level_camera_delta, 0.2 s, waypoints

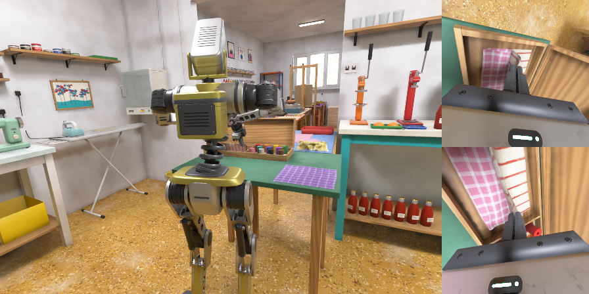R 122 331 1447, 23 87 44, 41 -50 76, 2. L -51 332 1538, 24 86 44, 41 -50 76, 2. Base. Camera 399, -1 23 97, 100 5 0

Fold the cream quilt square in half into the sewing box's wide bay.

R495510490499500500499 L495511490499500501499 B500500500
